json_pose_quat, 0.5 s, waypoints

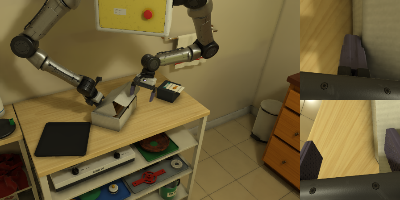R 12 -40 179, -28 17 -94, 20 97 11, 94. L 56 202 70, 46 -19 -87, -37 -93 0, 0. Base. Camera -1137 -192 912, 83 8 -55, 13 -99 5
{"right": {"position": [0.012, -0.040, 0.179], "rotation": [0.151, -0.092, -0.982, -0.071], "gripper": 0.094}, "left": {"position": [0.056, 0.202, 0.070], "rotation": [0.050, 0.949, -0.183, 0.251], "gripper": 0.000}, "base": [0.000, 0.000, 0.000]}

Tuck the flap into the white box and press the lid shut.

{"right": {"position": [0.018, -0.017, 0.141], "rotation": [0.149, -0.082, -0.981, -0.099]}, "left": {"position": [0.056, 0.203, 0.070], "rotation": [0.048, 0.949, -0.179, 0.254]}}
